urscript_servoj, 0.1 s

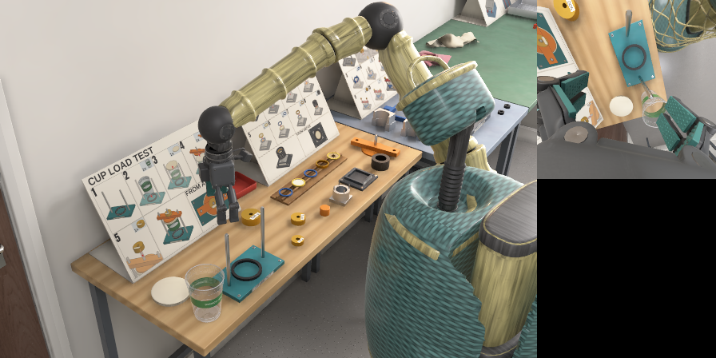R joints 140 -1 71 100 -40 -70 19, 498 271 222, 0 0 -100, -90 44 0, 112. Torso joints 477. Camera -505 1040 1139, 61 -56 -55, -68 -73 -1
servoj([2.4393, -0.0093, 1.2419, 1.7471, -0.7026, -1.2185, 0.3269])
rq_move(0)
set_torso([0.477])

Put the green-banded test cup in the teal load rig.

servoj([2.4008, -0.0572, 1.2817, 1.7399, -0.7392, -1.1988, 0.2396])
